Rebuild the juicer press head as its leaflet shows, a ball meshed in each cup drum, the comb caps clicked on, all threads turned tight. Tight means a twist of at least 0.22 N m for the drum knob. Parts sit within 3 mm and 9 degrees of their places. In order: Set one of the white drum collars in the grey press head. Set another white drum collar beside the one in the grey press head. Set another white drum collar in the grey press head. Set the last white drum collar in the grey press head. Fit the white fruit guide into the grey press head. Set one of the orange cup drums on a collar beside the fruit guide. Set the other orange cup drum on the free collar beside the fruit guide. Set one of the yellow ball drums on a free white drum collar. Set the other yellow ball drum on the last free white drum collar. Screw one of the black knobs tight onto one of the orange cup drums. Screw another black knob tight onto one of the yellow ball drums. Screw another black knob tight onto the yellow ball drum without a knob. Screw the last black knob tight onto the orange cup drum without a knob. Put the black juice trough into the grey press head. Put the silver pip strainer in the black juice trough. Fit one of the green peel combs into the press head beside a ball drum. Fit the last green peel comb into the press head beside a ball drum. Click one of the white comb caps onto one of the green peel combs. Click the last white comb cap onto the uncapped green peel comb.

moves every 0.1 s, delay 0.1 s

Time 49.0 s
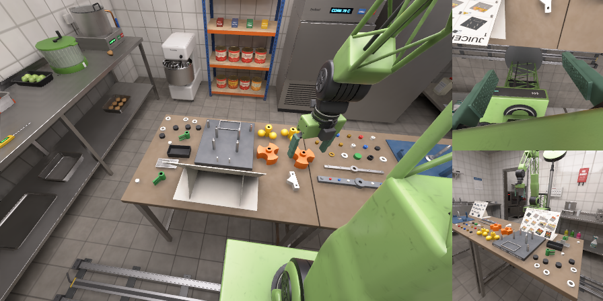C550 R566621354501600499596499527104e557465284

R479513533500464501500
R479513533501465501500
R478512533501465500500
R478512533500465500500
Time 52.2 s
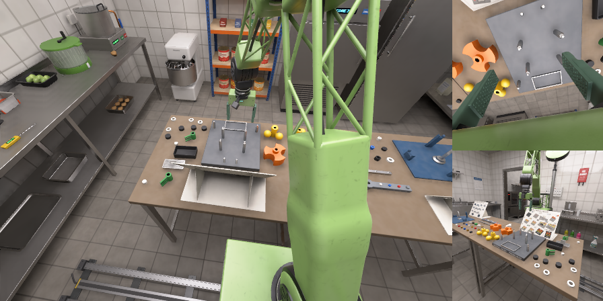C550 R518649427500600500401500516104e535495357

B500552500
B500557500
B500561500
B500565500
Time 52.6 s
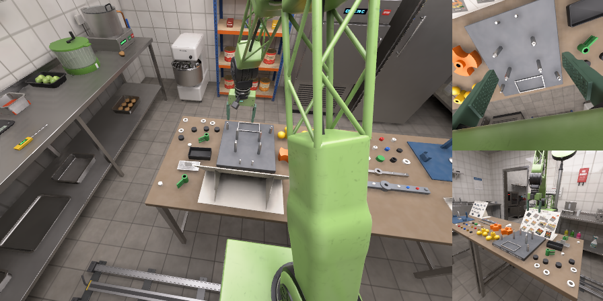C550 R518649427500600500401500516104e536495356

B499567500
B499568500
B500567500
B500566500
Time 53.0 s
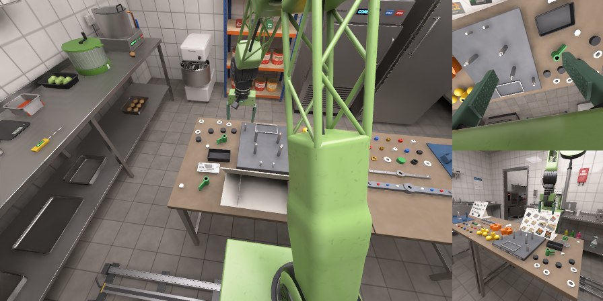C550 R518649427500600500401500516104e536495357

B500565500
B500562500
B500558500
B500553500
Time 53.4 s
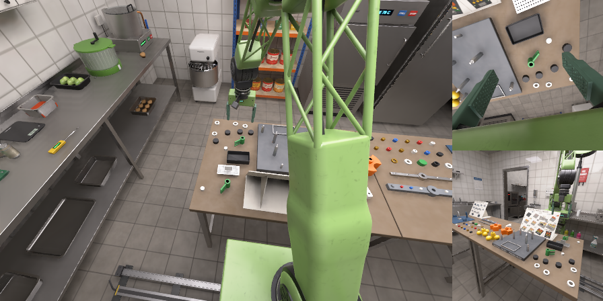C550 R518649427500600500401500516104e536494356

B500547500
B500541501
B500534500
B500527500
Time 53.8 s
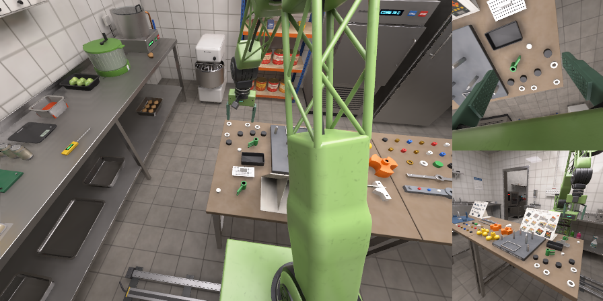C550 R518649427500600500401500516104e535495357

B500518500
B500510500
hold
hold
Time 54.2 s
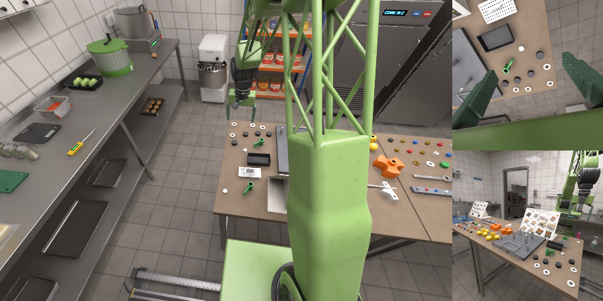C550 R518649427500600500401500516104e533494357

hold
hold
hold
R499507505500505500460
R498515510500510500460
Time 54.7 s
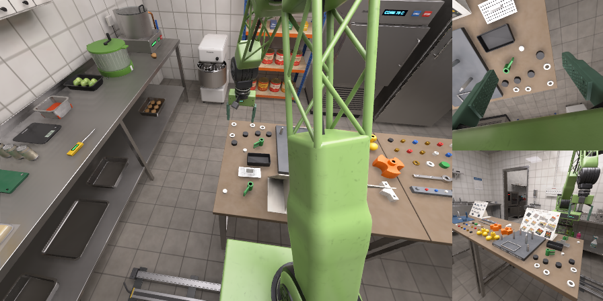C550 R518649427500600500401500516104e533495357

R497527518500517500460
R497534523500523500460
R496541527500527500472
R495545530500529500500
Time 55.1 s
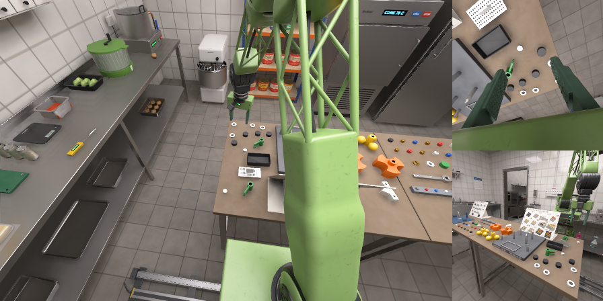C550 R517659434500600500408500539061e531502367

R495546531501530500500
R495546531501531500500
R495546530500531500500
R495546531500530500500
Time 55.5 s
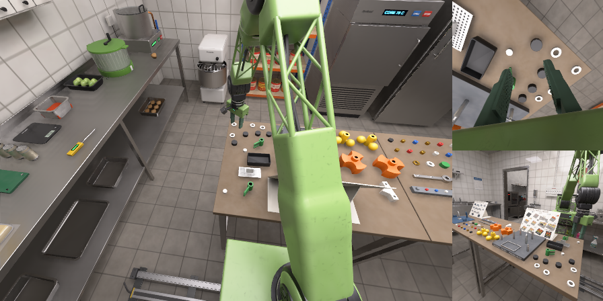C550 R515678446501600500433501575048e527519384

R495546531501530500500
R495544530501530500500
R496541528501528500500
R497537525501525500500
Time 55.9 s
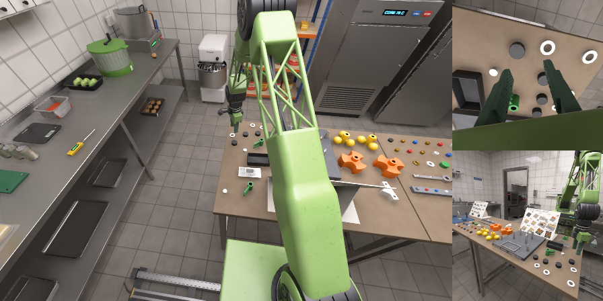C550 R513698459501600499473501596048e525537399

R497527519501518500500
R498517512501512500500
R499508506
R500503502500502500500
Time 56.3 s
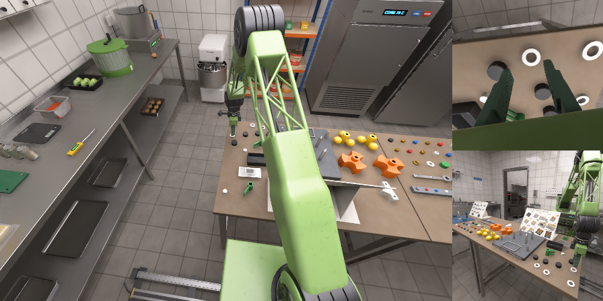C550 R512710468501600500501500600048e524550406

R500500500
hold
hold
hold
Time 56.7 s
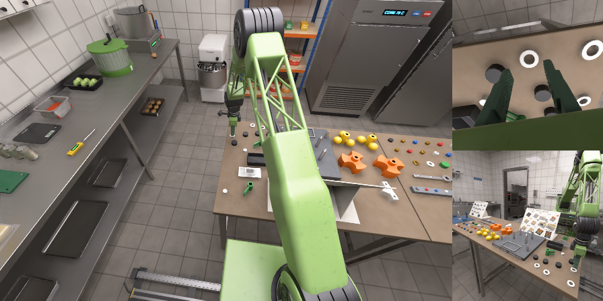C550 R512711468501600500503500600048e524551407

R499506501
R499513502500500501500
R499520502
R500521502
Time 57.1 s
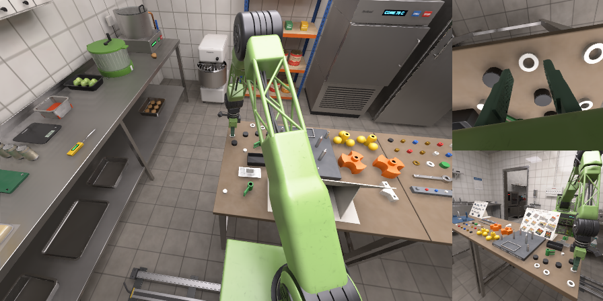C550 R511715469500600500503500600048e523553408

R499518501
R500514500
R500506500501500500500
hold
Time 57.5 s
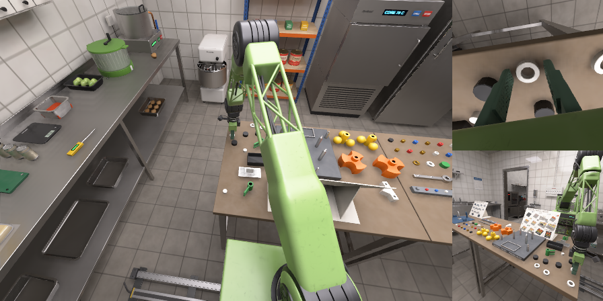C550 R511722469500600500503500600048e523559411

R500500500
hold
hold
hold
R500500500500500500460
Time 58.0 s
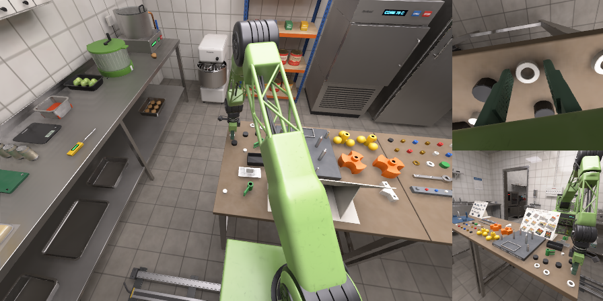C550 R511722469500600500503500600048e523559411

R500500500500500500460
R500500500500500500460
R500500500500500500467
hold
